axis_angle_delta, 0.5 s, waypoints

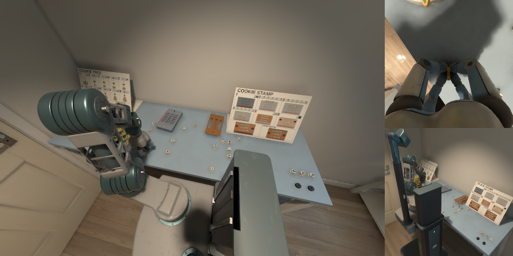R 319 -240 27, 0 0 -100, -92 -40 0, 12, tips 0 -17 156, 15 0 156, 0 14 156, -16 0 156. Base. Head -78 50. Camera -44 88 703, 13 -63 -77, -98 -21 0

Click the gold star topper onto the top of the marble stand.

position: 0.4 0.0 4.2; rotation: -0.01 0.30 0.96 1.6; gripper: 0.0; thumb: 0.0 0.8 -0.3; index: -1.3 0.0 -0.6; middle: 0.0 -1.4 -0.7; ring: 1.4 0.0 -0.8
base: 0.0 0.0 0.0
